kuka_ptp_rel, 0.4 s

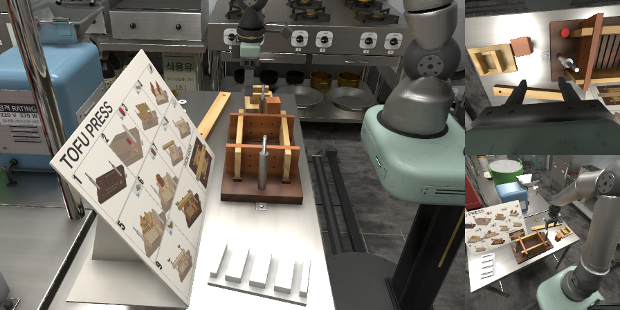R joints 21 17 11 121 -5 42 -8, 447 -80 122, 0 0 -100, -2 100 0, 65. Torso joints 534. Camera 443 861 522, 4 -83 -55, -100 -5 1

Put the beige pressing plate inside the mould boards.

PTP_REL {A1 11.17, A2 3.40, A3 -0.57, A4 -2.39, A5 -1.07, A6 -0.84, A7 -11.90}
GRIP(86.2)
